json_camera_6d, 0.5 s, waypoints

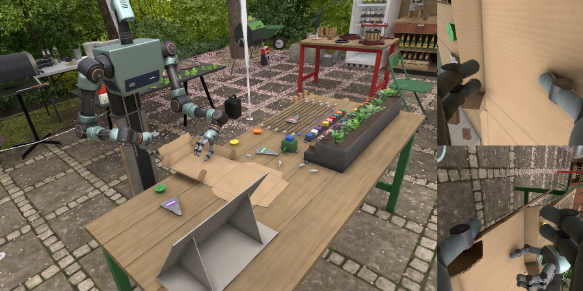R -309 -5 1565, 56 18 81, 31 -95 0, 65, tips 0 -41 145, 12 41 146, -12 41 146. L -88 56 1545, -41 89 -18, 47 38 80, 65, tips 0 41 145, 12 -41 147, -12 -41 146. Base. Camera 832, -8 -87 -48
{"right": {"position": [-0.309, -0.005, 1.565], "rotation": [-0.768, -0.257, 0.586, 0.314, -0.949, -0.004], "gripper": 0.065, "thumb": [0.000, -0.041, 0.145], "index": [0.012, 0.041, 0.146], "middle": [-0.012, 0.041, 0.146]}, "left": {"position": [-0.088, 0.056, 1.545], "rotation": [-0.782, -0.242, 0.574, 0.467, 0.381, 0.798], "gripper": 0.065, "thumb": [0.000, 0.041, 0.145], "index": [0.012, -0.041, 0.147], "middle": [-0.012, -0.041, 0.146]}, "base": [0.000, 0.000, 0.000]}

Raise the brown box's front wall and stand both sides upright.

{"right": {"position": [-0.346, 0.008, 1.540], "rotation": [-0.770, -0.256, 0.584, 0.312, -0.950, -0.004], "gripper": 0.066, "thumb": [0.000, -0.042, 0.145], "index": [0.012, 0.041, 0.146], "middle": [-0.012, 0.042, 0.146]}, "left": {"position": [-0.096, 0.039, 1.527], "rotation": [-0.770, -0.258, 0.584, 0.471, 0.386, 0.793], "gripper": 0.082, "thumb": [0.000, 0.054, 0.145], "index": [0.012, -0.041, 0.147], "middle": [-0.012, -0.041, 0.146]}, "base": [0.000, 0.000, 0.000]}
